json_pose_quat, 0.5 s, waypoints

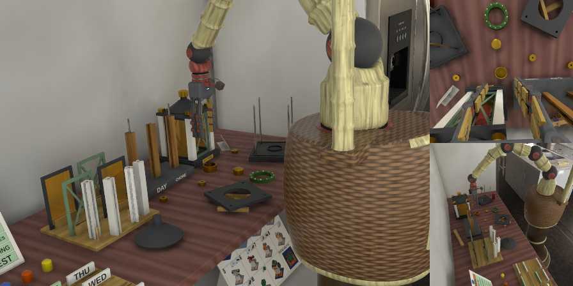R 690 -218 155, 0 0 -100, -6 100 0, 66. Base. Camera -476 1175 697, 60 -74 -31, -79 -61 -7
{"arm": {"position": [0.690, -0.218, 0.155], "rotation": [0.001, 0.032, -0.999, -0.001], "gripper": 0.066}, "base": [0.000, 0.000, 0.000]}

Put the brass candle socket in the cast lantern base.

{"arm": {"position": [0.681, -0.219, 0.053], "rotation": [-0.004, 0.034, -0.999, 0.000]}}
